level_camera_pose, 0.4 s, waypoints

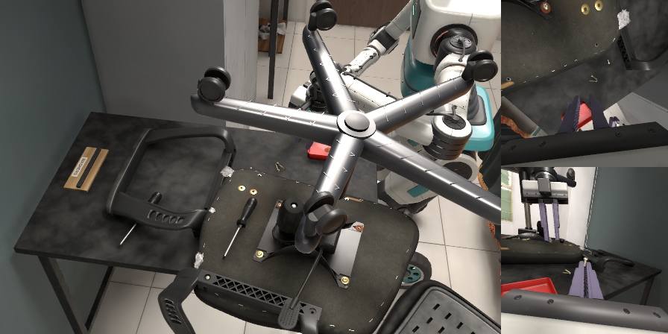R 153 1018 1214, -68 0 -73, -73 0 68, 4. L 166 968 1050, -10 98 19, -83 -19 52, 23. Base. Camera 1845, 1 72 70, 100 -2 0
R538754554432500427427500568004 L541742513490598519417481552023 B500500500

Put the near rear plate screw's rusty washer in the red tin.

R539754568426500432432500574000 L552744493483596521414475545023
